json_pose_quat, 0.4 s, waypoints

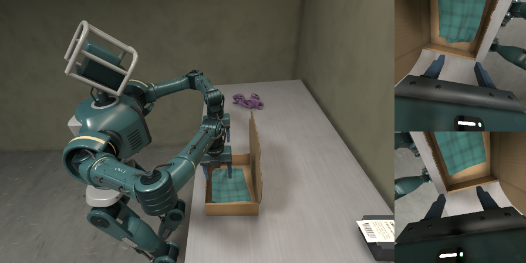R 432 -112 186, 4 1 -100, 100 1 4, 73. L 430 112 183, 5 1 -100, -100 -1 -5, 70. Base. Camera 486 -761 828, -14 82 -56, 99 9 -11
{"right": {"position": [0.432, -0.112, 0.186], "rotation": [0.011, 0.704, 0.710, 0.018], "gripper": 0.073}, "left": {"position": [0.430, 0.112, 0.183], "rotation": [0.019, -0.711, 0.703, -0.015], "gripper": 0.070}, "base": [0.000, 0.000, 0.000]}

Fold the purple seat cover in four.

{"right": {"position": [0.441, -0.138, 0.224], "rotation": [-0.001, 0.704, 0.710, -0.001], "gripper": 0.110}, "left": {"position": [0.440, 0.133, 0.222], "rotation": [0.005, -0.708, 0.706, 0.001], "gripper": 0.110}}
